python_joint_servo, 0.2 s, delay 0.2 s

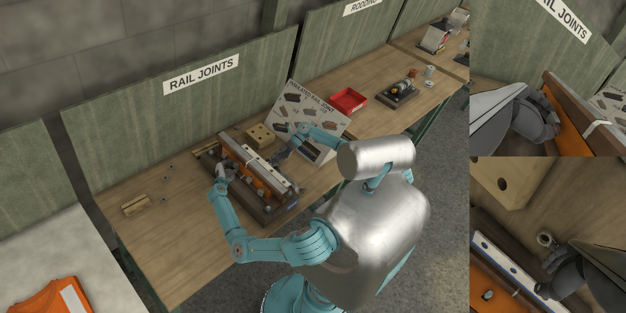R joints 55 30 -44 51 101 -78 90, 568 -162 74, -1 100 -5, 0 -5 -100, 30, tips 15 24 125, 24 69 125, 7 69 125. L joints 40 16 -27 67 88 -38 11, 623 49 116, 1 -94 -34, -100 0 -3, 20, tips 15 -27 124, 24 -63 126, 6 -63 125. Torso joints 309. Base. Camera -119 795 1329, 48 -48 -74, -64 -77 8
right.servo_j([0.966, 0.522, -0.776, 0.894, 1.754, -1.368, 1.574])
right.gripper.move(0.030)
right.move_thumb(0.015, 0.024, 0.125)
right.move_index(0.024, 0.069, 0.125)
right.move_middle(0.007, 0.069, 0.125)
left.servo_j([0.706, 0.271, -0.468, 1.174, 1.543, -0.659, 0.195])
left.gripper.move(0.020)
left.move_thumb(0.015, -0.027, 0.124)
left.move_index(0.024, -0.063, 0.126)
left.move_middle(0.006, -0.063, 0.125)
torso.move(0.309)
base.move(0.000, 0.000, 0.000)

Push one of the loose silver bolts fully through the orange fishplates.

right.move_thumb(0.015, 0.025, 0.124)
left.servo_j([0.714, 0.288, -0.493, 1.192, 1.501, -0.668, 0.291])
left.gripper.move(0.006)
left.move_thumb(0.017, -0.049, 0.117)
left.move_index(0.022, -0.050, 0.122)
left.move_middle(0.005, -0.054, 0.121)
